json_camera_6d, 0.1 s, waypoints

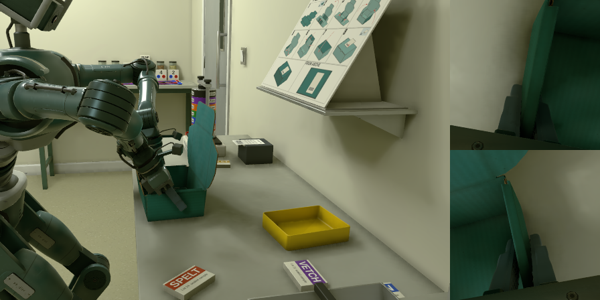R -117 142 1108, 54 77 34, 24 25 -94, 14. L -200 103 1315, 18 94 30, 24 26 -94, 10. Base. Camera 464, 2 -97 -26
{"right": {"position": [-0.117, 0.142, 1.108], "rotation": [0.808, -0.587, 0.053, 0.242, 0.248, -0.938], "gripper": 0.014}, "left": {"position": [-0.200, 0.103, 1.315], "rotation": [0.955, -0.237, 0.181, 0.241, 0.256, -0.936], "gripper": 0.010}, "base": [0.000, 0.000, 0.000]}

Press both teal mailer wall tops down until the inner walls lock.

{"right": {"position": [-0.116, 0.145, 1.108], "rotation": [0.809, -0.585, 0.056, 0.240, 0.241, -0.941], "gripper": 0.011}, "left": {"position": [-0.200, 0.102, 1.315], "rotation": [0.955, -0.238, 0.179, 0.239, 0.254, -0.937], "gripper": 0.008}, "base": [0.001, 0.000, 0.000]}
